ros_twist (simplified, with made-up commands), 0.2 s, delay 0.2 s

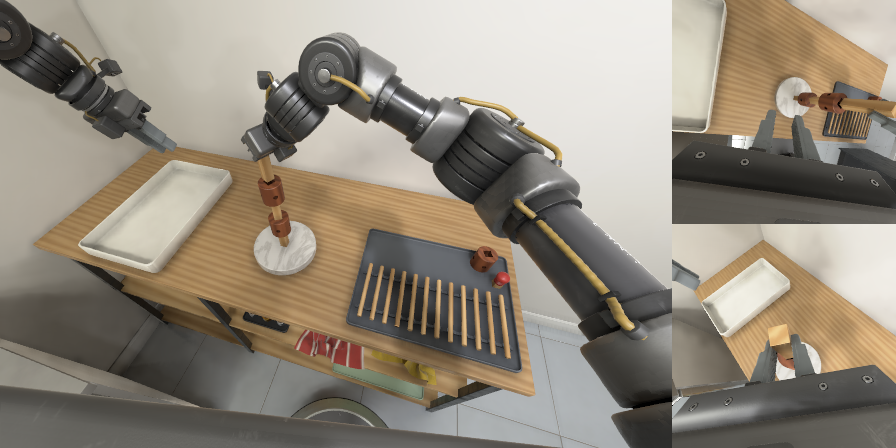R 602 210 386, 46 53 -71, 76 -65 0, 21. L 593 426 392, 27 -36 -89, -19 -93 32, 24. Base. Camera 127 8 727, 64 6 -77, 9 -100 0

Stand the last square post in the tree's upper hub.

right_twist: {linear: {x: 0.001, y: -0.002, z: -0.026}, angular: {x: 0.00, y: 0.00, z: 0.00}}
right_gripper: {position: 0.000}
left_twist: {linear: {x: 0.000, y: 0.000, z: 0.000}, angular: {x: 0.00, y: 0.00, z: 0.00}}
left_gripper: {position: 0.024}
cmd_vel: {linear: {x: 0.000, y: 0.000}, angular: {z: 0.00}}
